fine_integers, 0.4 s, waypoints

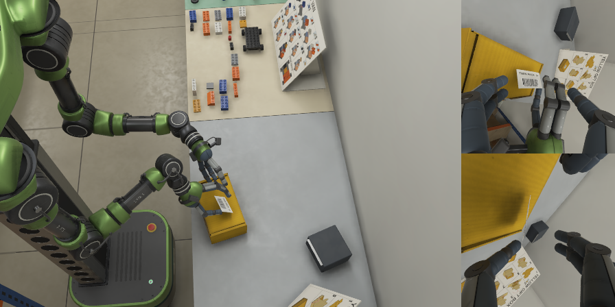R 521 -61 963, 86 -11 -50, 44 67 60, 53, tips 0 -36 146, 12 34 147, -12 34 147. L 511 11 993, 40 -65 -64, 39 -51 76, 95, tips 0 56 145, 12 -55 147, -12 -56 146. Base. Camera 544 -686 2419, 1 49 -87, 100 -7 -3
52133,-6065,96330,9242,19067,3841,5298,0,-3603,14552,1152,3413,14661,-1151,3397,14669,51139,1113,99338,21761,6955,2533,9488,0,5640,14510,1151,-5521,14668,-1151,-5594,14608,0,0,0

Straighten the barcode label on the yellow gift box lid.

51674,-5873,94522,9381,19107,3922,5308,0,-3575,14557,1152,3449,14665,-1151,3473,14673,51176,1014,99183,21768,7023,2522,9479,0,5616,14513,1151,-5619,14661,-1151,-5549,14600,-46,13,0
